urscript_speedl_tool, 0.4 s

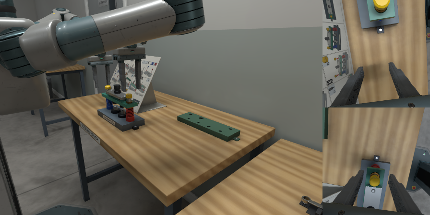R -130 207 857, 0 100 0, -78 0 -63, 60. L -342 266 1164, 0 100 0, -78 0 -63, 60. Base. Camera 399, 0 33 94, 100 0 0

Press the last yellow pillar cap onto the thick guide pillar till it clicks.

speedl(in_tool([0.207, 0.001, -0.042, 0.00, 0.00, 0.00]), a=5) # right
rq_move(136) # right
speedl(in_tool([0.002, 0.001, -0.001, 0.00, 0.00, 0.00]), a=5) # left
rq_move(136) # left
set_base([0.000, 0.000, 0.000])
